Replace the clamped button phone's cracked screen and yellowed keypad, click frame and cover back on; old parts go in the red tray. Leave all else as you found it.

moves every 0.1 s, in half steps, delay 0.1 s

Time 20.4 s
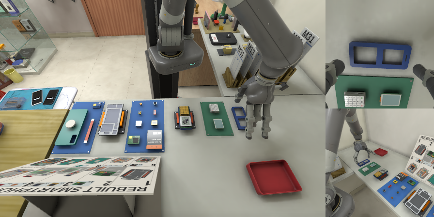C554 R579633341501600497504497400114t500429676i530624657m500566678r470624657e510512392

R464488494502474501500t500507499m500488500
R462494493500476500500t500508499m500488499
R465498497500476500500t500509500m500488495
R467500496500474500500t500509500m500488489
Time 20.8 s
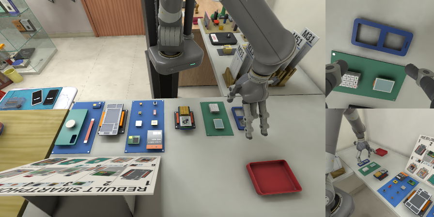C554 R571630340501600498523497403093t500436676i530624657m500551678r470624657e504510396

R468500494500474500500t500510500m500487483
R467500496501474503500t500510500m500495492e478500502
R469500496501476503500t500509499m500496493
R471500497500476500500t500512491
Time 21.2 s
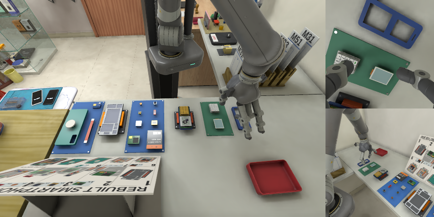C554 R564630339501600498543497410067t500445676i530624657m500536663r470624657e500509397

R471500497500474500500t500512487
R471500497500474500500t500512484
R472500495500476500500t500510494i500498502m500493497r500498502
R472500495500476500500t500499501i500501500m500500499r500501500
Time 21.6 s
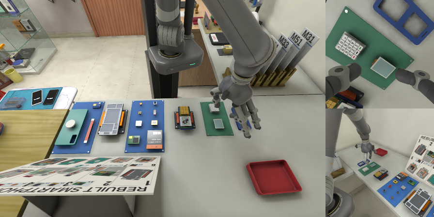C554 R557630339502600498560497420051t500460665i530624657m500534661r470624657e496509399

R471500497500474500500t500499498m500501500
R471500497500474500500t500501497i500500499m500500501r500500499
R472500495500474500500t500506499i500496503m500489496r500496503
R472500495502476501500t500498502i500502498m500501500r500502498
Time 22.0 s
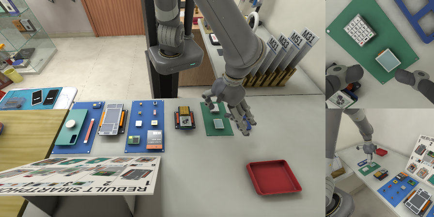C554 R551630338502600498575497434047t500463660i530624658m500533660r470624658e492508401

R471500497502476501500t500499499m500504501
R472500495500474500500t500498497i500508493r500508493
R471500497499474502500i500505496r500505496e478502502
R471500497499476502500e477504504
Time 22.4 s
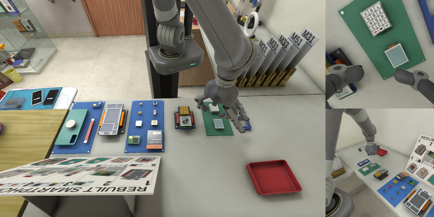C554 R544630337503600499587497450046t500464659i530622659m500533660r470622659e489508402

R469500496500476500500e481502505
R469500496500474500500
R467500496500474500500
R465500495500474500500i500499500r500499500
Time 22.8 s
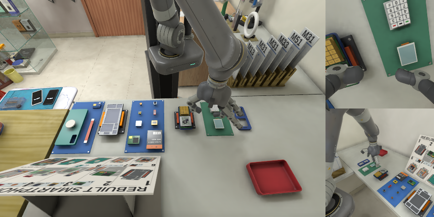C554 R539630336503600499594497466047t500464658i530625656m500534660r470625656e484509403

R463500496500476500500
R463500496500476500500
R459500494502476501500i500501500r500501500
R455502493501476503500
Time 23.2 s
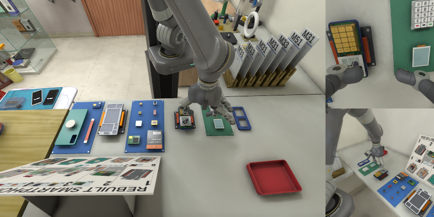C554 R530630335503600500599497488047t500464658i530624657m500534660r470624657e479509404

R454506492499482502500
R455508495500492500500
R465512497
R482514497
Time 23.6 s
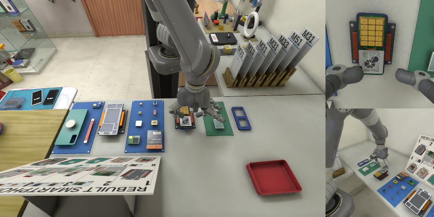C554 R519631334503600500600497501047t500464658i530625657m500534660r470624657e474510406

R496512499
hold
hold
hold
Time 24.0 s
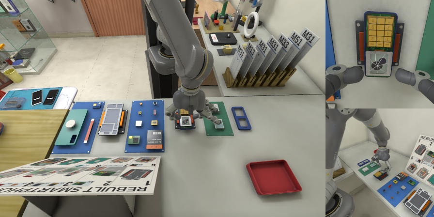C554 R517633333503600500600497501047t500464658i530624658m500534660r470624658e473511405

R501506509499500502500
R501512518499500504500
R501518518
R501520513499500502500
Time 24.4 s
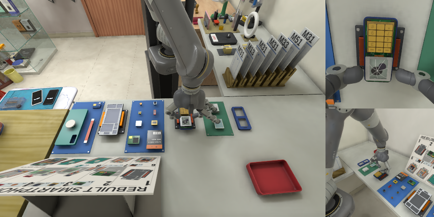C554 R517635336501600500600499501047t500464658i530624658m500534660r470624658e474510406

R500520506e493506491
R499514502
R500508500
hold
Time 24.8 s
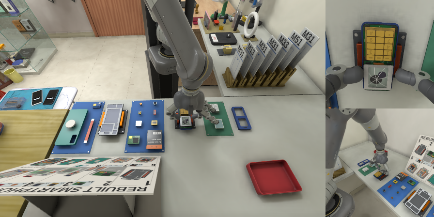C554 R517639337500600500600500501047t500464658i530624658m500534660r470624658e473511404

hold
Rt500503500m500496500
Rt500510500m500495500
Rm500495500
Rt500502500m500495500
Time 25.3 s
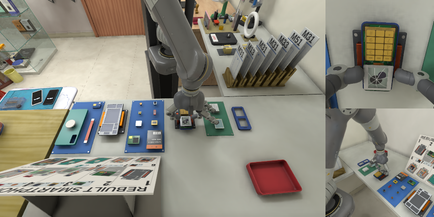C554 R517639337500600500600500501043t500466658i530624658m500532660r470624658e473511404

Rt500500499m500495500
Rt500503498m500496498
Rt500509496i500497502m500490495r500497502
Rt500514494i500493506m500484492r500493506
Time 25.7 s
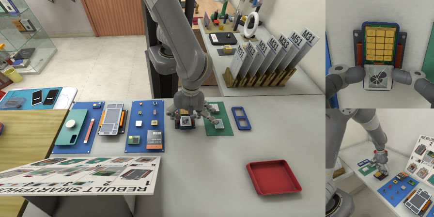C554 R517639337500600500600500501039t500466659i530624658m500528660r470624658e473511404

Rt500515494i500490508m500482491r500490508
Ri500492506m500481491r500492506
Rt500515494i500494504r500494504
Ri500497502r500497502
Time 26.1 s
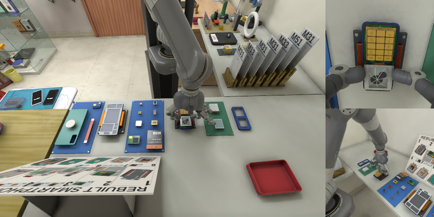C554 R517639337500600500600500501038t500467659i530612668m500528660r470612668e473511404

hold
hold
hold
hold
hold
hold
hold
hold
hold
hold
hold
R502500501
R502498501
hold
hold
hold
hold
hold
hold
hold
hold
hold
hold
hold
hold
hold
hold
R502498501
R502496501
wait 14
R502494501
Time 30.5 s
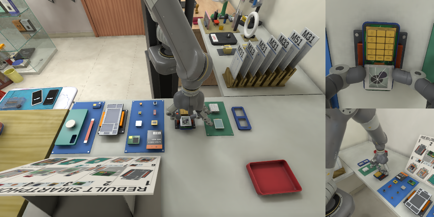C554 R517639337500600500600500501038t500467659i530606672m500529660r470606672e473511404

hold
R502494501
hold
R500496500
